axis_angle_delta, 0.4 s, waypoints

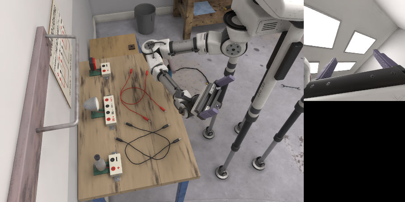R 443 342 429, -23 46 86, 64 73 -22, 110. Camera 717 757 992, -9 -61 -79, -98 18 -2

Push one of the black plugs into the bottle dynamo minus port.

position: 5.9 0.6 -12.4; rotation: -0.83 0.31 -0.47 37.2
